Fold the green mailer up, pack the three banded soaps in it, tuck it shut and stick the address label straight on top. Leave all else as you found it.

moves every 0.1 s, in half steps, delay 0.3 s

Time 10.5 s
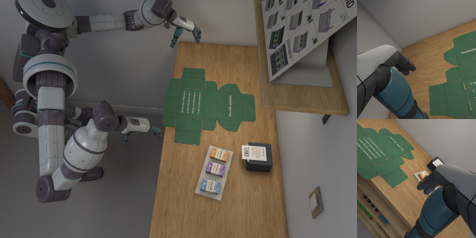C554 R459785432501600500597499525119t521486652i530630654m506630655e366812386 L510773576500600500403500475119t521514652i530370654m506370654e434790645

hold
R500496500 L500496500
R500488500e504492502 L500486500e500486500
R500474500e506484503 L499472498e497474499
R498462501e506472503 L497458499e495462496
R498454501e506464503 L498452501e496458493
R500444500501500497500e509456499 L500442500501500497500e497452490
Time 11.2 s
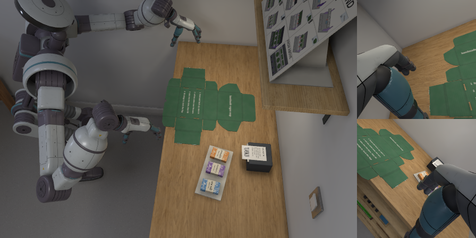C554 R459783432501600500597499525119t521486652i530630654m506630655e367811386 L510771576500600500403500475119t521514652i530370654m506370654e434789645

R500444500e509456499 L500444500e498456489
R499452498e507458500 L500452500e497460490
R499456498e504458500 L500454500e496460489
R500460500e503460501 L500458500e494462490
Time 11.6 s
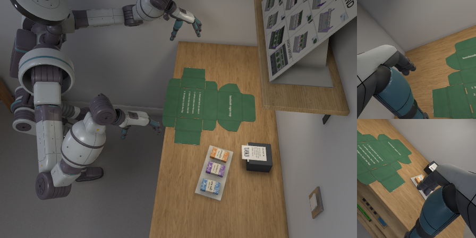C554 R459773432502600501597498525119t521486652i530630654m506630655e368804386 L510760576501600500403501475119t521514652i530370654m506370654e433780644

R500456500e503460501 L499454498e494462490
R500458500e501462502 L497456499e492462491
R500456500e501460502 L498454501e491460489
R497456499e499458503 L500454500e490458490
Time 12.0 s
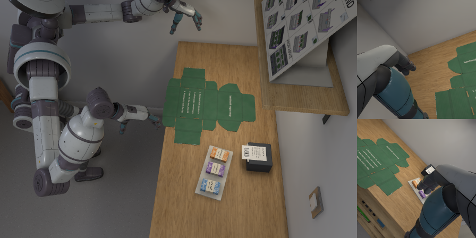C554 R459763432502600501597498525119t521486652i530630654m506630655e370795386 L510750576501600500403501475119t521514652i530370654m506370654e432771641

R498454501e498456501 L500454500e488456488
R500456500e497458502 L500456500e485458490
R500454500e497456502 L500456500e484456488
R499452498499500498500e497454502 L500452500e483454487
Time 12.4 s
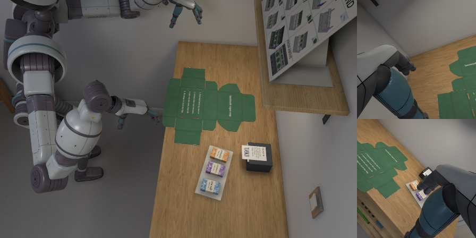C554 R459754432502600501597498525119t521486652i530630654m506630655e370786386 L510740576501600500403501475119t521514652i530370654m506370654e431763639

R500454500e496456500 L497456499e480458486
R500460500e494458501 L497462499e479462484
R500468500e492460502 L501470502e476466482
R502476499501500502500e489466504 L504482502e471470482
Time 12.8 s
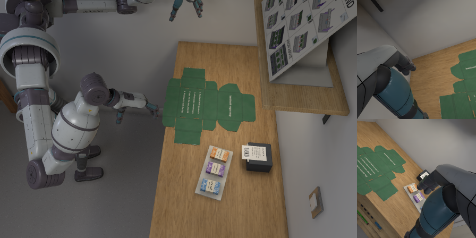C554 R459744432502600500597498525119t521486652i530630654m506630655e370777387 L509730576501600500403501475119t521514652i530370654m506370654e428753636

R503488501499500503500e493476504 L504498500e476486482
R503502501 L504512500499500503500e486506485
L504516500
R503500501
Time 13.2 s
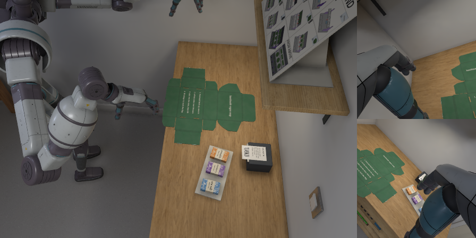C554 R459737432501600501597498525119t521486652i530630654m506630655e368768387 L509724576501600500403501475119t521514652i530370654m506370654e423746633

hold
hold
B500500499
L498496501 B502497492
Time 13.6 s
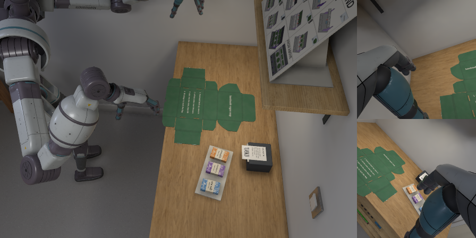C554 R459739432501600500597499525119t521486652i530630654m506630655e367767387 L511727576499600499403499475119t521514652i530370654m506370654e421747631

B505493478
B509488463
B513484450
B515479439
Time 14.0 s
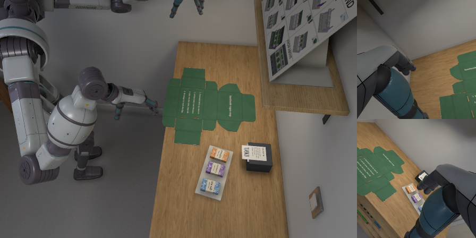C554 R458738430501600500597499524119t521486652i530630654m506630655e367767387 L511726574500600499403500477119t521514652i530370654m506370654e422746630

B517476431
B517475426
B518475424
B517475424
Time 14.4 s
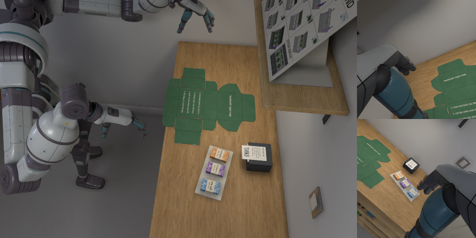C554 R447738404501600500600499509119t521486652i530630654m506630655e352767377 L521727538499600499400499492119t521514652i530370654m506370654e439746610

B517476429
B515479436
B513482447
B510487459
